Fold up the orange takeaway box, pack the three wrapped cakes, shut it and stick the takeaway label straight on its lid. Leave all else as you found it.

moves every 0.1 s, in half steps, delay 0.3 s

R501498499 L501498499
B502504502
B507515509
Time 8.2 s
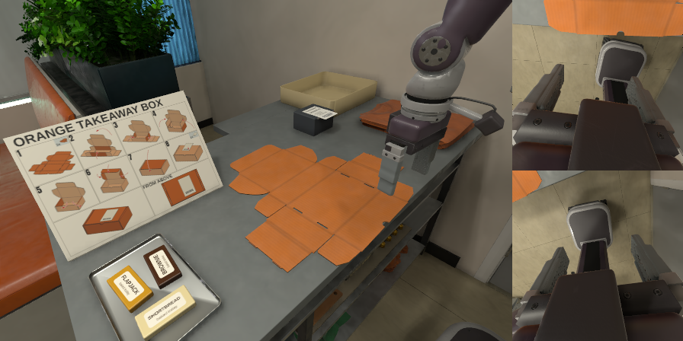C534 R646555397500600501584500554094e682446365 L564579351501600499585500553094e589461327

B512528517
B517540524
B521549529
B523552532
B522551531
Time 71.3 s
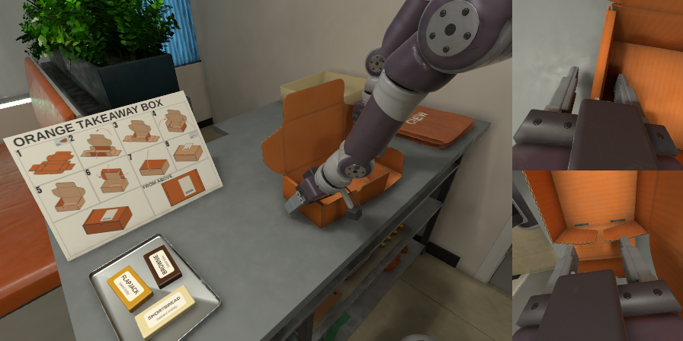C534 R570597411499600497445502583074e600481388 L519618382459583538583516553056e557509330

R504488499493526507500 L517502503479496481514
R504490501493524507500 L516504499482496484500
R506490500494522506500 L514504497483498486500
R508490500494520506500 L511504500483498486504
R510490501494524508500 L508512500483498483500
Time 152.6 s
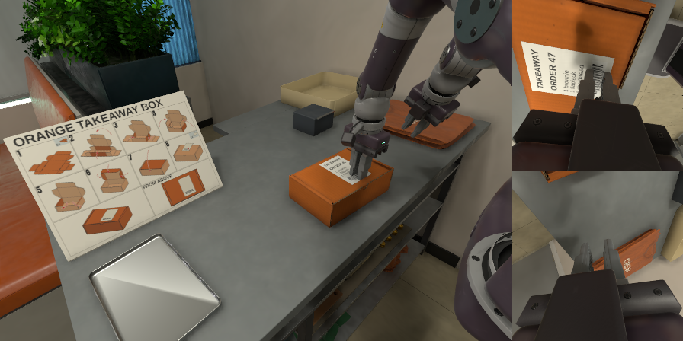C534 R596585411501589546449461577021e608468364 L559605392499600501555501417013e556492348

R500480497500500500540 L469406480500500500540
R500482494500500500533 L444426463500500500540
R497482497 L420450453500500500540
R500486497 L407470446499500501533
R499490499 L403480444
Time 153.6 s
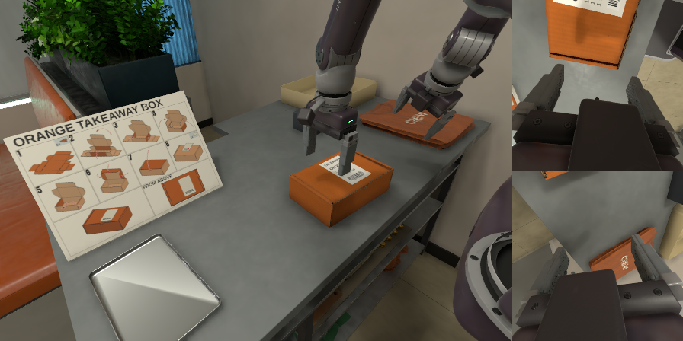C534 R596580411501589546449461577094e609464362 L531583376499600501555502417094e541471335

L442488464
hold
L497498497
hold
hold
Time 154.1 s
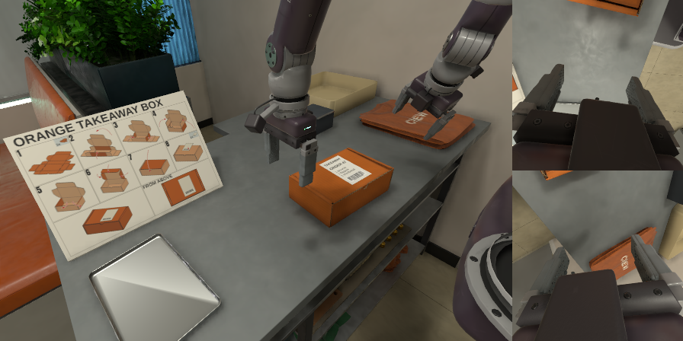C534 R596579411501589546449461577094e609464362 L511579365499600501555501417094e528466326

hold
hold
hold
hold
hold
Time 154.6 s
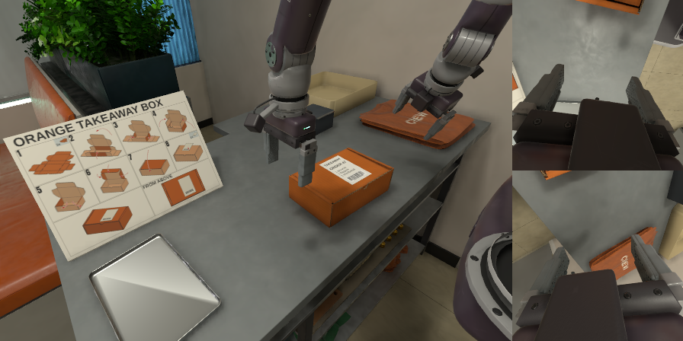C534 R596580411501589546449461577094e609464362 L510579365499600501555501417094e528466326

hold
hold
hold
hold
hold
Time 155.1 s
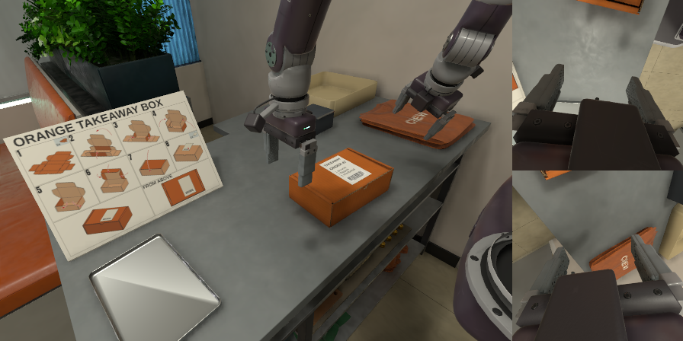C534 R596580411501589546449461577094e609464362 L510579365499600501555501417094e528466326

hold
hold
hold
hold
hold
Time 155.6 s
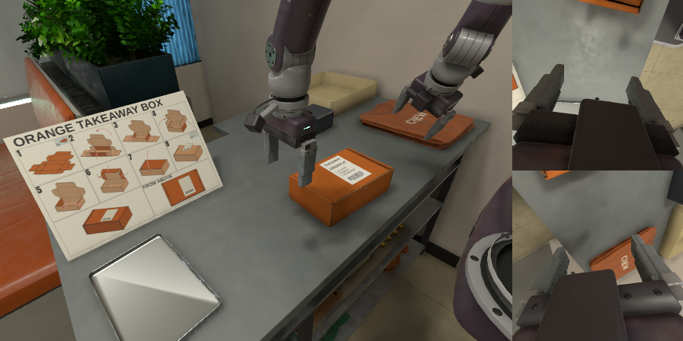C534 R596580411501589546449461577094e609464362 L510579365499600501555501417094e528466326

done
